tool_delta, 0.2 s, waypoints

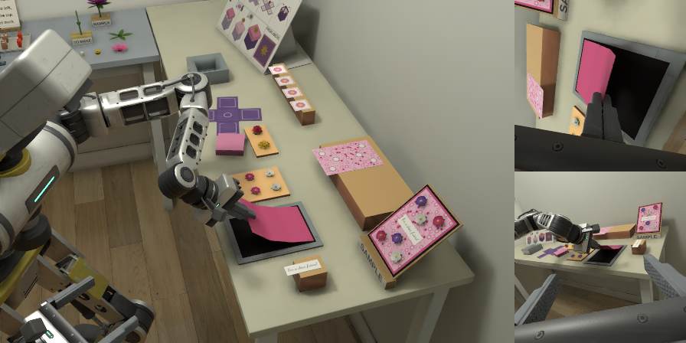R -250 749 533, 66 7 75, 75 2 -66, 110. L -16 857 851, 70 68 20, -65 73 -19, 0. Base. Camera 929, 0 65 76, 100 0 0

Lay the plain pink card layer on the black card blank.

R500500500 L500523512499500500500 B500500500
